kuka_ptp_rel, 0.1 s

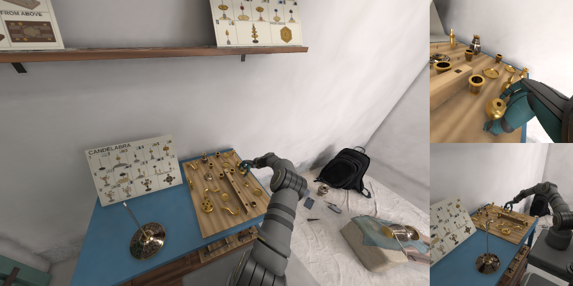R joints 55 63 22 64 31 47 -58, 549 -260 25, 0 42 -91, 100 0 0, 35, tips 13 6 105, 13 71 105, 5 37 62. Torso joints 460. Base. Camera 22 127 708, 76 -29 -59, -36 -93 0

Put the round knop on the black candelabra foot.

GRIP(29.3)
